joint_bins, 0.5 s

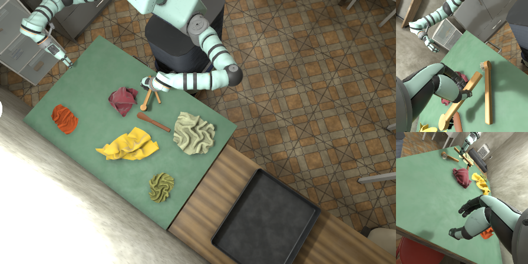R joints 92 71 -37 81 145 -106 -12, 637 -244 93, 0 0 -100, 18 98 0, 40, tips 13 13 105, 18 66 105, 3 66 105. L joints 112 93 -71 120 141 -66 -16, 516 175 82, 7 -2 -100, -15 99 -3, 10, tips 14 -27 104, 15 -49 106, 3 -49 105. Torso joints 40. Base. Camera 797 667 1245, -20 -15 -97, -57 82 -1

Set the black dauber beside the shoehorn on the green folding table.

128 128 128 128 128 128 128 127 128 128 128 128 128 128 128 128 128 128 144 124 147 69 162 195 0 127 129 129 127 129 127 128 128 128 128 128 128 128
